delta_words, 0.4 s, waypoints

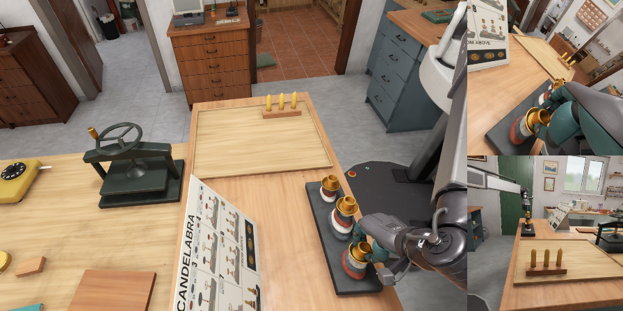R 246 594 249, -1 100 0, -24 0 97, 20, tips 16 28 122, 25 65 123, 6 62 123, -8 28 64, -17 31 57. Base. Camera 1532, -7 72 69, 100 9 0

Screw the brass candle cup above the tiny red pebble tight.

R near 1 ccw 13 open 3t500498500i500501500m500502500r500500500l501499501 B500500500
